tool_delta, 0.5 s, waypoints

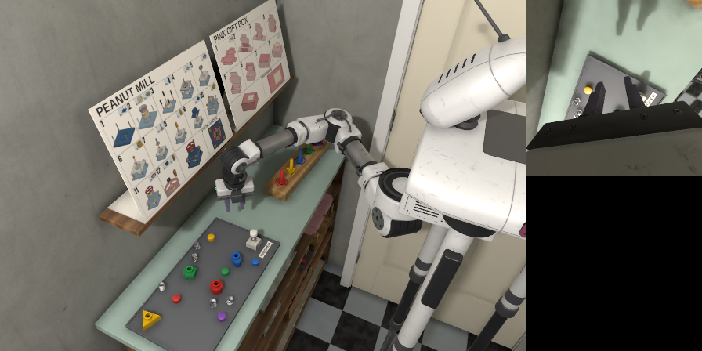R -83 899 927, -4 98 18, 98 0 22, 35. Base. Camera 1015, 1 64 77, 100 -1 0

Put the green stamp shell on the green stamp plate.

R366363506503508488501 B500500500
